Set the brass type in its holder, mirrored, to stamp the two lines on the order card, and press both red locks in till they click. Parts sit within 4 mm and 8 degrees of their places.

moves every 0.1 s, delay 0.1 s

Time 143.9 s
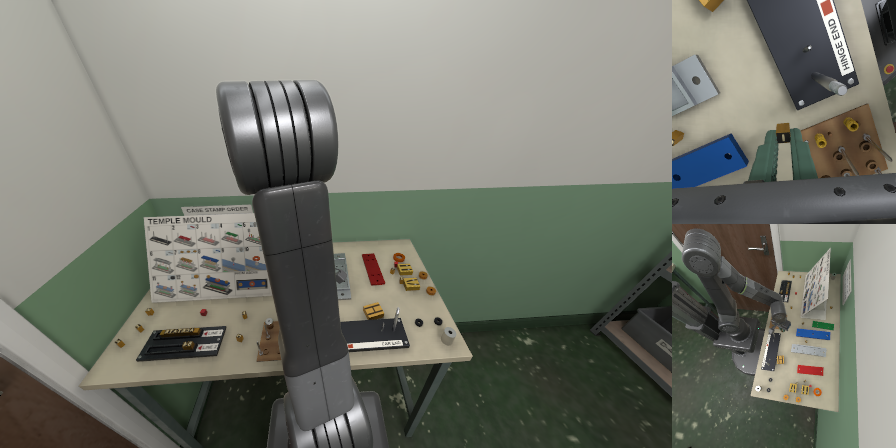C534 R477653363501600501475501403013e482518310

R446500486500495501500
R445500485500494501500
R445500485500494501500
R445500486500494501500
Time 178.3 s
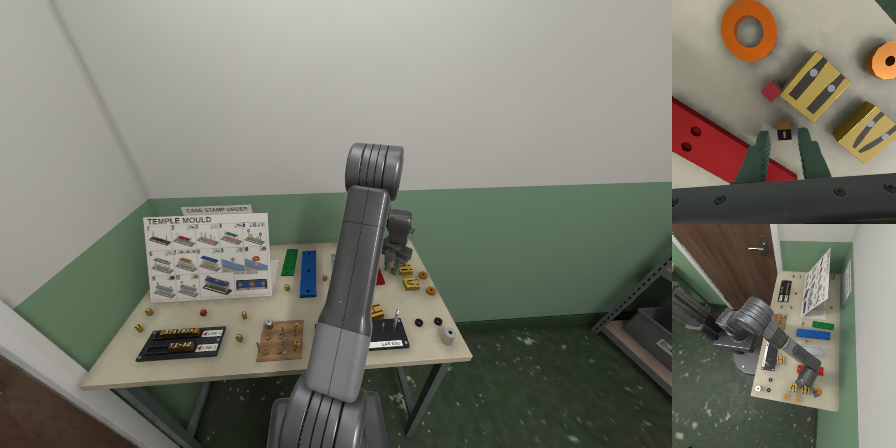C534 R552669413500600501575500434029e517545357

R500499499500500500472
hold
hold
hold
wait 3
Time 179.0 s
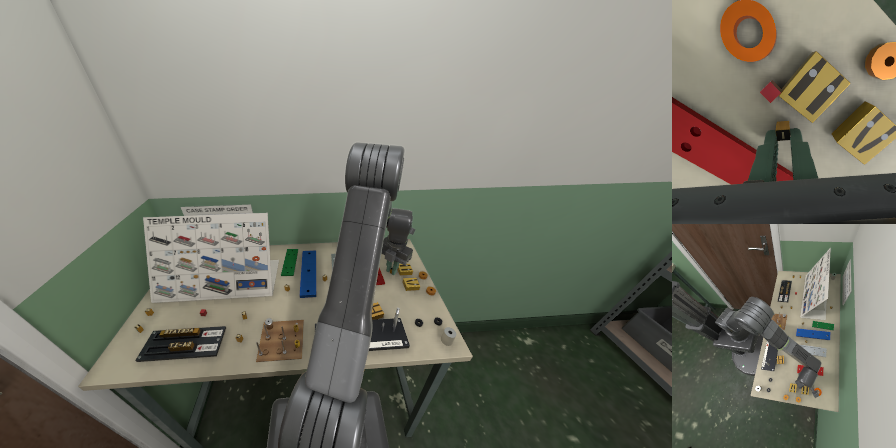C534 R552669413500600501575500434013e517545357

hold
R499494499
R498483499500501500500
R491472496500502500500
R480464491500504500500
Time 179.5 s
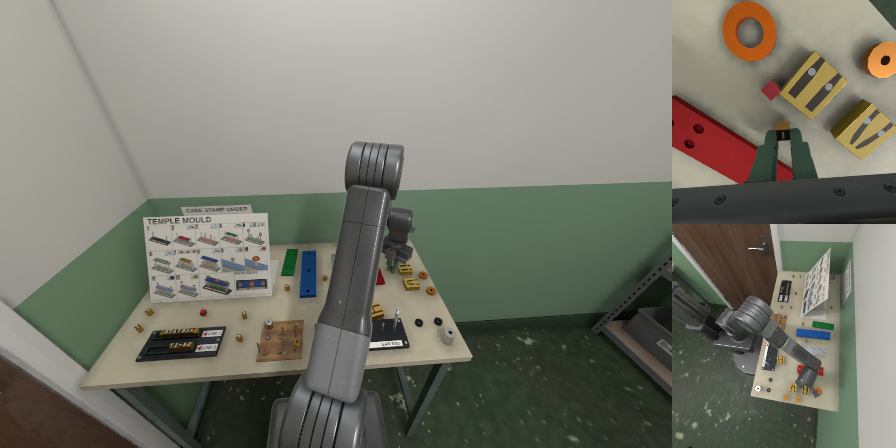C534 R552664413500600501574501433013e516541353

R468468486500506500500
R457481481500507500500
R451493478500506500500
R449497477499506500500
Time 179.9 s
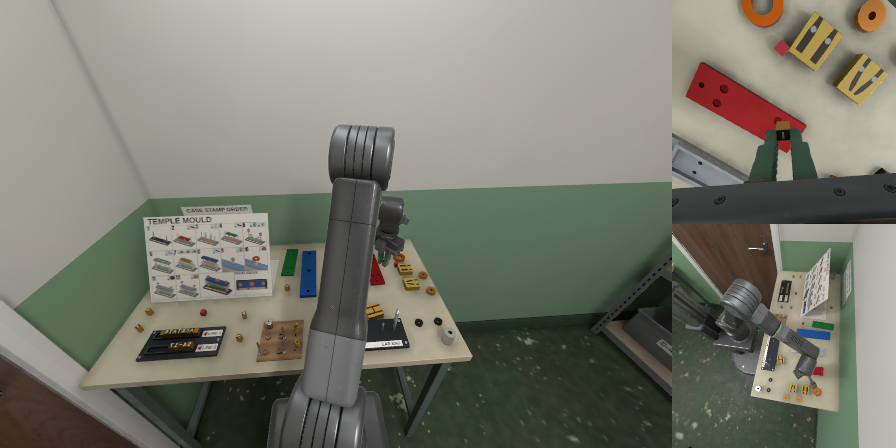C534 R537653407500600501568500427013e506532343

R449499477499506501500
R449500477500506501500
R449499477500507500500
R449499477500507500500
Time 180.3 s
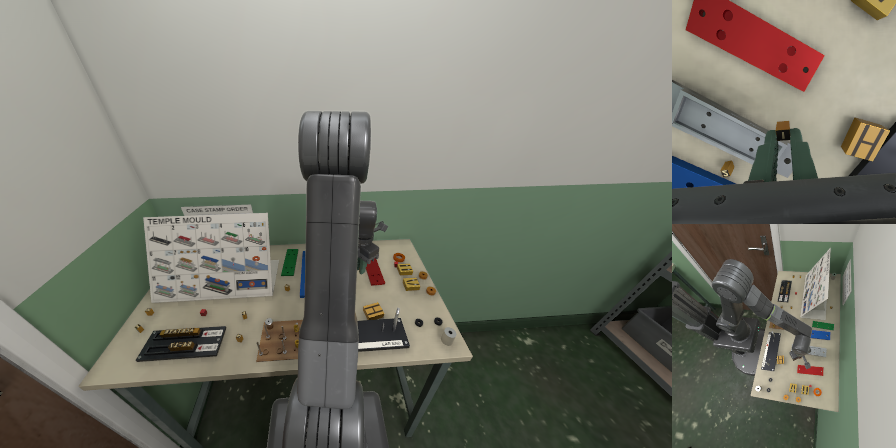C534 R515653397500600500561500421013e495526335

R449499477500506501500
R449499477500506501500
R450499478500506501500
R450500477500506501500
